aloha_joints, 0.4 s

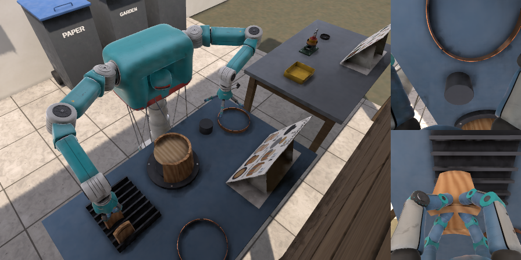R joints 84 77 -97 62 109 -82 -49, 493 -562 173, -9 -2 -100, 67 74 -8, 15, tips 0 -15 120, 15 0 121, 0 14 120, -13 0 120. L joints 79 64 -83 128 -96 77 116, 354 217 125, 1 0 -100, 82 57 1, 126, tips 0 105 99, 104 0 100, 0 -104 100, -104 0 100. Torso joints 440. Base. Camera 972 -570 1067, -48 44 -76, 67 74 1
[1.378, 1.114, -1.448, 2.233, -1.671, 1.336, 2.019, 1.00, 0.000, 0.105, 0.099, 0.104, 0.000, 0.100, 0.000, -0.104, 0.100, -0.104, 0.000, 0.100, 1.468, 1.337, -1.685, 1.087, 1.905, -1.428, -0.849, 0.12, 0.000, -0.015, 0.120, 0.015, 0.000, 0.121, 0.000, 0.014, 0.120, -0.013, 0.000, 0.120, 0.440, 0.000, 0.000, 0.000]

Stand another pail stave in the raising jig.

[1.379, 1.115, -1.447, 2.233, -1.669, 1.337, 2.019, 1.00, 0.000, 0.105, 0.099, 0.105, 0.000, 0.099, 0.000, -0.106, 0.098, -0.106, 0.000, 0.098, 1.587, 1.500, -1.718, 1.563, 1.849, -1.405, -0.759, 0.01, 0.000, 0.003, 0.110, -0.014, 0.000, 0.100, 0.000, -0.011, 0.103, 0.012, 0.000, 0.103, 0.440, 0.000, 0.000, 0.000]
